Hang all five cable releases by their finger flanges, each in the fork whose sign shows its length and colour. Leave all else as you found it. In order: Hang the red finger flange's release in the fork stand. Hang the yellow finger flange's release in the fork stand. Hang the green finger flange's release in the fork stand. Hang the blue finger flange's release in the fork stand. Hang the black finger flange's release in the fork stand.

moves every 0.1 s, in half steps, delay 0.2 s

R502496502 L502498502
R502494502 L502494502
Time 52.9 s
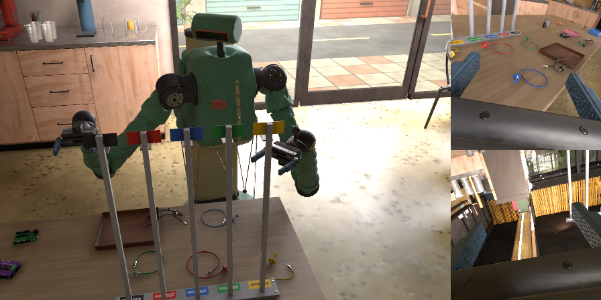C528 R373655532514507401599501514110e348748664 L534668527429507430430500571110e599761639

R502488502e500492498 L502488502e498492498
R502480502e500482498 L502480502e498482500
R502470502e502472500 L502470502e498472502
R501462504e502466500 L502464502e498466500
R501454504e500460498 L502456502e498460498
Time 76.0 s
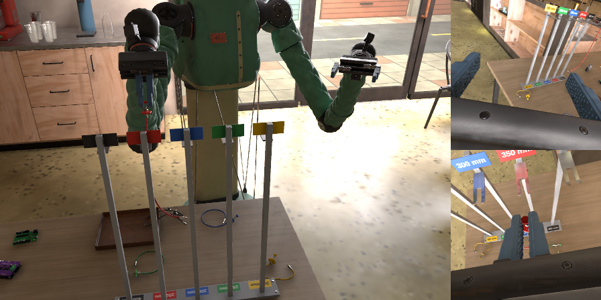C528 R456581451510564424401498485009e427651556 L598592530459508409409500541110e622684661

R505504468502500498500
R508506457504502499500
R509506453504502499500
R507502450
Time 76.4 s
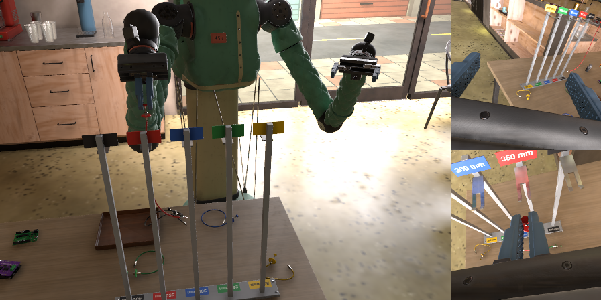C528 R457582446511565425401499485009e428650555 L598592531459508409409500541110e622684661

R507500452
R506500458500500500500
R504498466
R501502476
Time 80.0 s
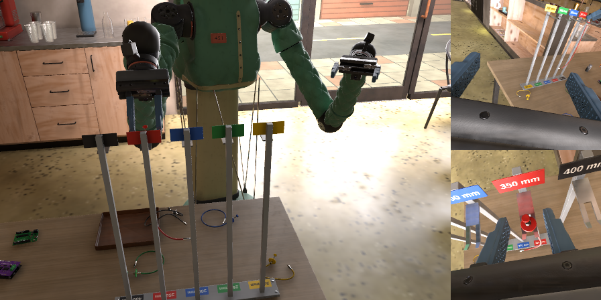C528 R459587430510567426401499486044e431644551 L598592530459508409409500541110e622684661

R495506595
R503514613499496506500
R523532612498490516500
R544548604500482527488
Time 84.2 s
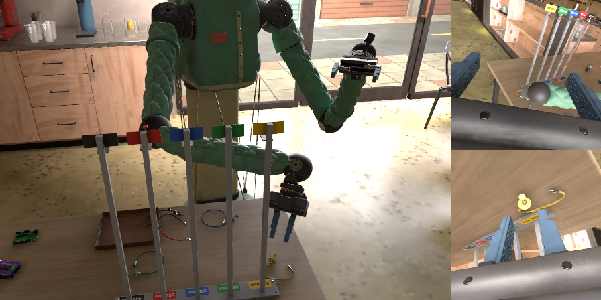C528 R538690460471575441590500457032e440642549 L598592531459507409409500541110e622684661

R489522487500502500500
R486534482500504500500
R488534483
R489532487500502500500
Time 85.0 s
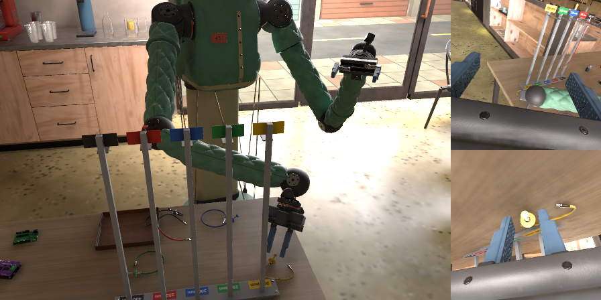C528 R535700455470575442589501454032e442644550 L598592531459507409409500541110e622684661

R496500501
R498498502500500500468
hold
hold
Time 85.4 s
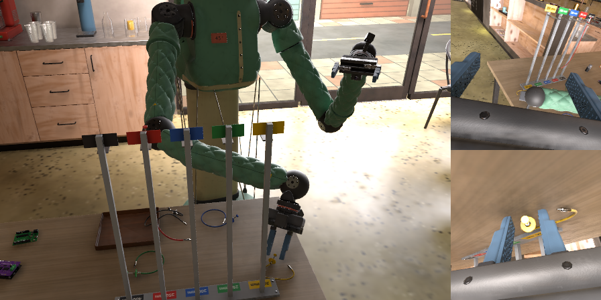C528 R535702455470575442589500454032e442645551 L598592531459507409409500541110e622684661

hold
hold
hold
hold
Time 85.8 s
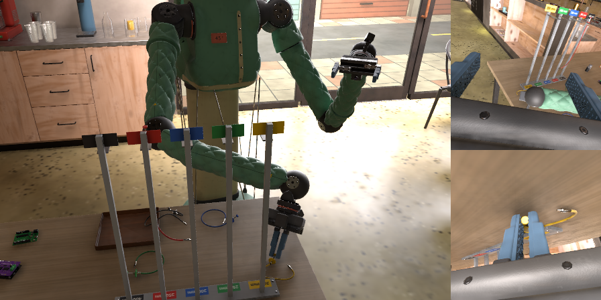C528 R535702455470575442589501454009e442645551 L598592531459507409409500541110e622684661

hold
R497468503
R497436505498502498500
R494404509491514486500
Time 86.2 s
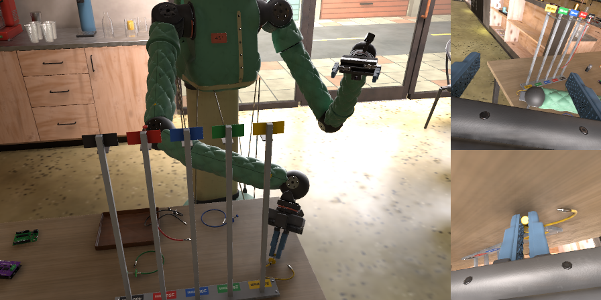C528 R535701455470575442589501454009e442645551 L598592531459507409409500541110e622684661

R493396515483528476500
R491406514477540466500
R495426513474546459500
R495440511473550455500
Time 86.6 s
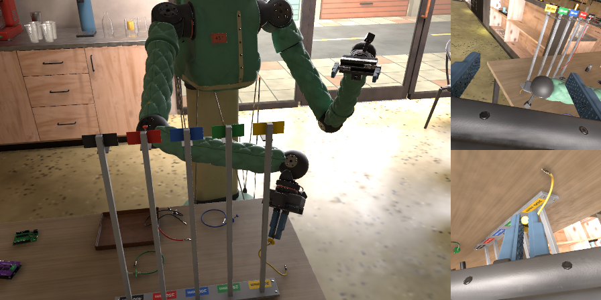C528 R534683457471574439582486444009e438642549 L598592531459507409409500541110e622684661

R494448509473548455500
R494452509472548452500
R492456508472548452500
R492456508472546451500
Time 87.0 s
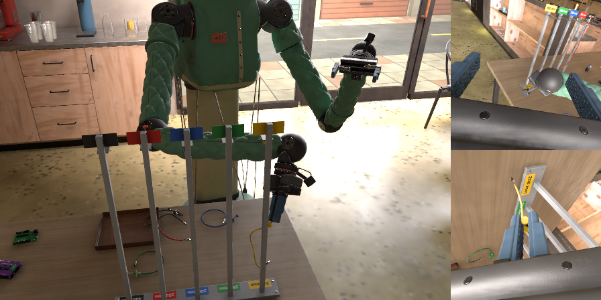C528 R533671459473572436549453427009e437647552 L598592530459507409409500541110e622684661

R492456508474546451500
R492456508474544451500
R494456507474544451500
R492456506475544449500
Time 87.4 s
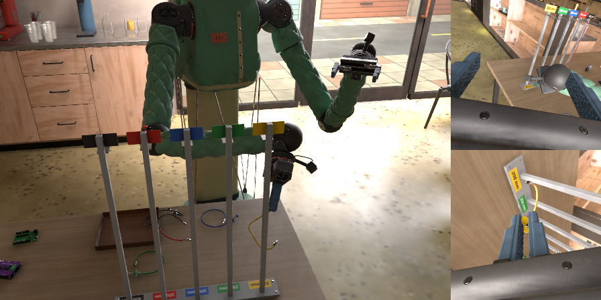C528 R532662460475568431504430429009e437654557 L598592531459507409409500541110e622684661

R492456506475542449500
R492456508476542445500
R492456506475540447500e527528525
R490456506476540445500
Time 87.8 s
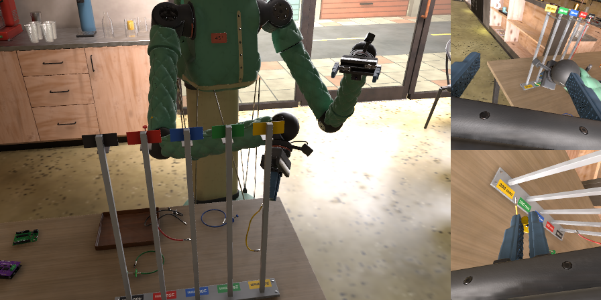C528 R531654462478564427457426448009e441661563 L598592531459507409409500541110e622684661

R490456506478538446500
R490456506480538444500
R492454506480538444500
R490456506480538442500
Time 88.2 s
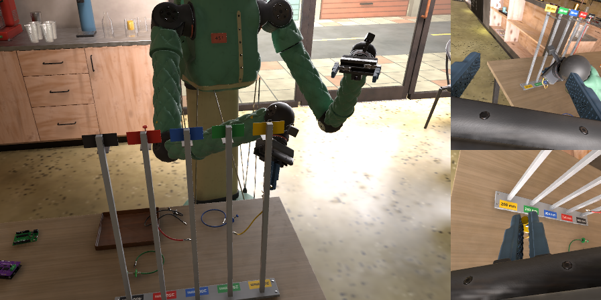C528 R530645463482560422420445476009e446668569 L598592531459507409409500541110e622684661

R490456506479536440500
R491458504480534442500
R491456504480534442500e549516528
R491456504483534439500e555514529
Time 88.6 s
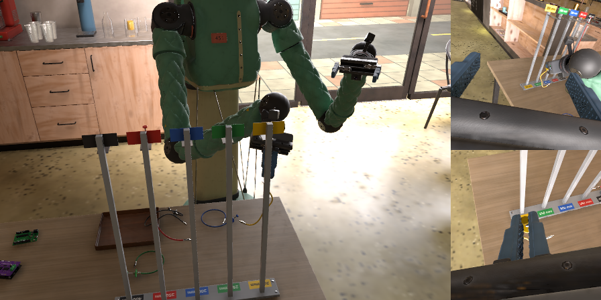C528 R528637463486557419402482505009e455674576 L598592531459507409409500541110e622684661

R489454504483534439500e559512530
R491456504485532439500e563508531
R491456504486532437500e565506531
R489454504486530437500
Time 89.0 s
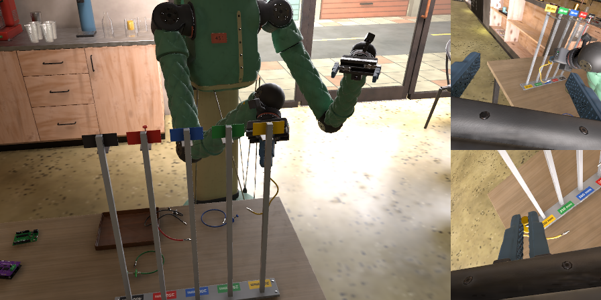C528 R527628464489553416408526528009e466678583 L598592531459507409409500541110e622684661

R489448502486528437500
R487440501488526436500
R484428500490524436500e569480512
R480408497493510451500e550468487
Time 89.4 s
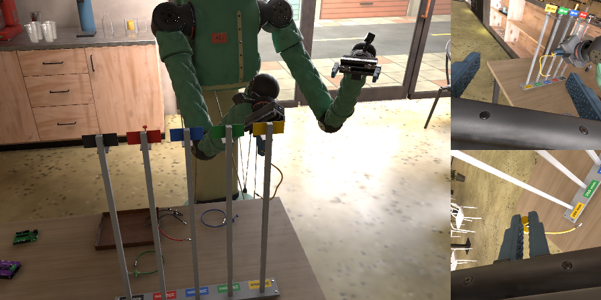C528 R525619464495548413436566540009e479679590 L598592531459507409409500541110e622684661

R477394495494496472500e525458461
R479408493501480506500e486456437
R485436493506468538500e450458423
R487456493507462557500
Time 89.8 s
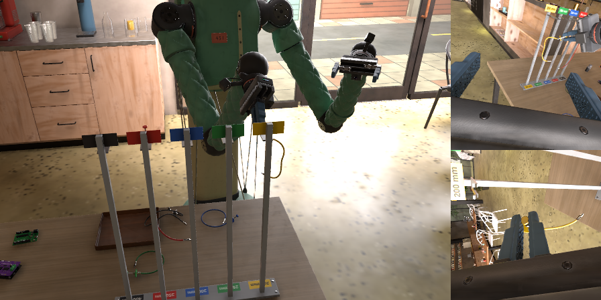C528 R522600463505545411460583539009e490673589 L598592531459507409409500541110e622684660

R491464494507460559500
R491466494507460559500
R493468494507458559500
R494468492507458557500
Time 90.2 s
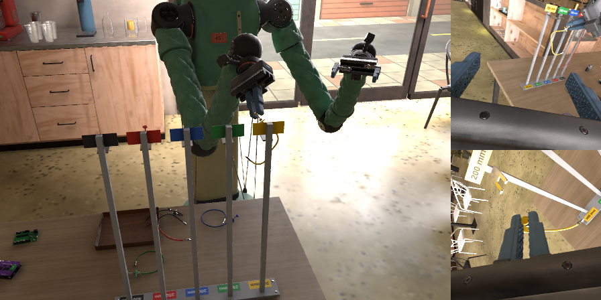C528 R520592461509552415423558527009e478665574 L598592530459508409409500541110e622684661

R492468490507458557500
R492470488507462551500
R493472484507466543500
R497472479505474532500
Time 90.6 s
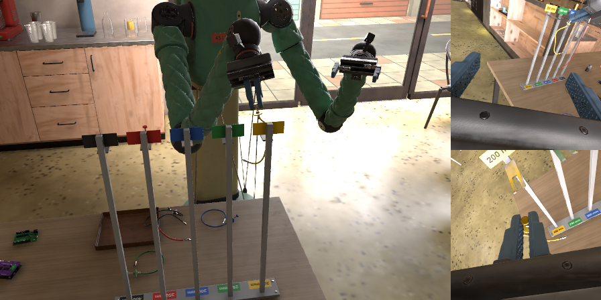C528 R519586459510560420402520503009e465655560 L598592531459507409409500541110e622684661

R498472475503480521500
R498482483502490511500
R497490495
hold
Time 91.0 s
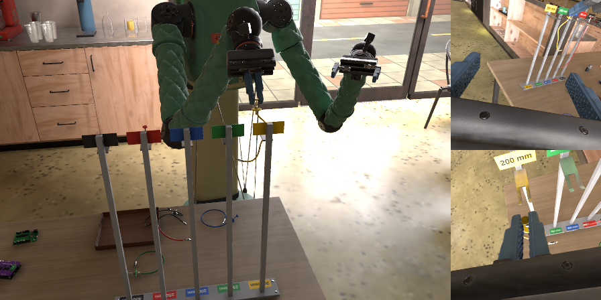C528 R519581454510564424401500486009e458645552 L598592530459507409409500541110e622684661

hold
hold
hold
hold
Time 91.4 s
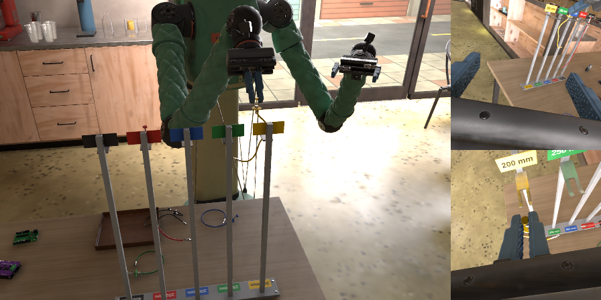C528 R519581454510564424401499486009e458643551 L598592531459507409409500541110e622684661

hold
hold
hold
hold
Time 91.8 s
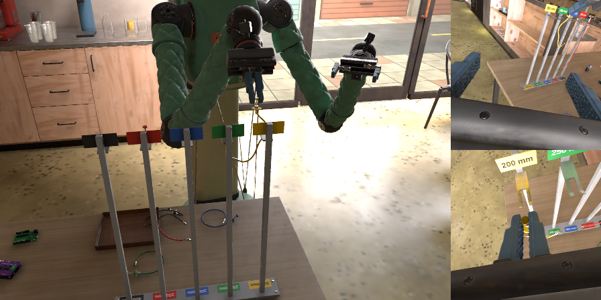C528 R519581454510564424401499486009e458643551 L598592531459507409409500541110e622684661

hold
hold
hold
hold
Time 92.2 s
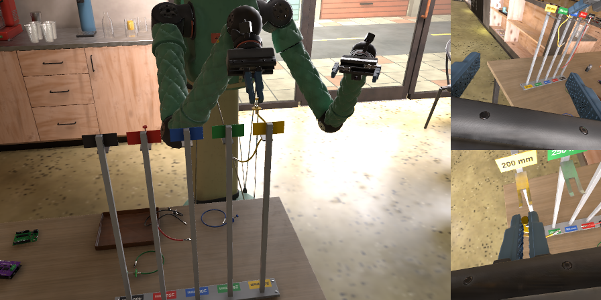C528 R519581454510564424401499486009e458643551 L598592531459507409409500541110e622684661

hold
R498502489
R501508476502500498500e501490494
R504510466505498497500
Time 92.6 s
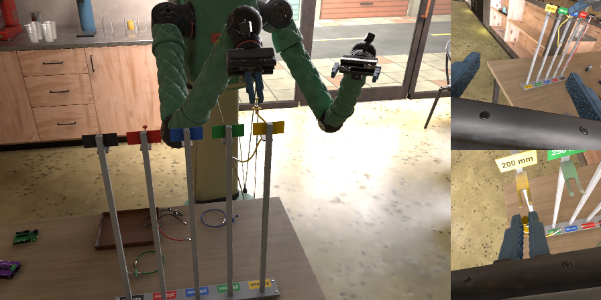C528 R519581454510564424401499486009e458643551 L598592531459507409409500541110e622684661

R503504462505498497500
R503502462
R502500464502500500500
R501500467
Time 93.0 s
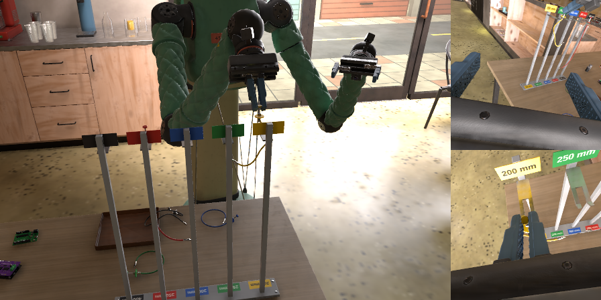C528 R521583446511567426401501485009e459641550 L598592530459507409409500541110e622684661

R500498473
R500504482
R499510487
R497510495
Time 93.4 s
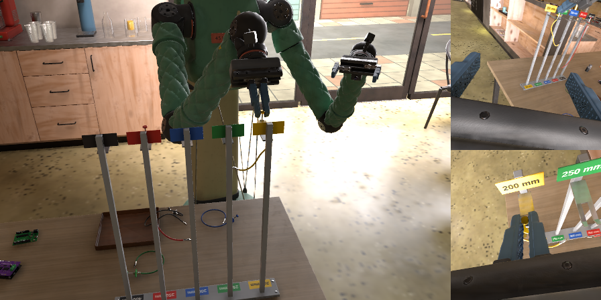C528 R521584440511567427401500485009e460637548 L598592531459507409409500541110e622684661

R496508501
R497504503
R497500503500500498535
hold
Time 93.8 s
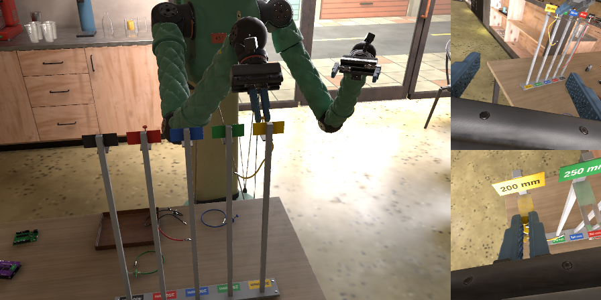C528 R522586438511567427401500485009e460638548 L598592531459507409409500541110e622684661

hold
hold
hold
hold
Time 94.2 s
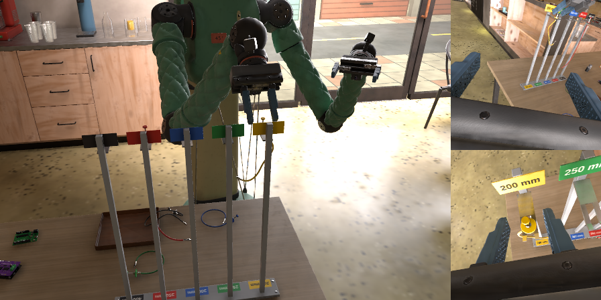C528 R522587439512567427401501485044e460639549 L598592531459507409409500541110e622684661

hold
hold
hold
hold
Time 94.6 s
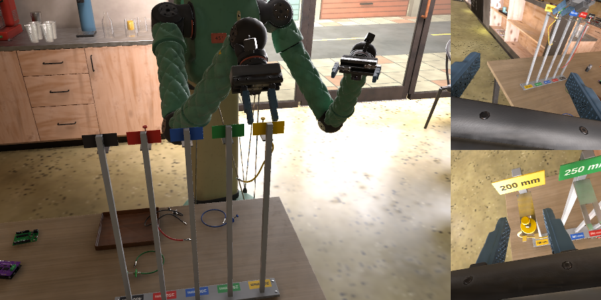C528 R522587439512567427401501485044e460639549 L598592531459507409409500541110e622684661

R493498529
R486498562
R472506594500502498500
R455516609501502494500
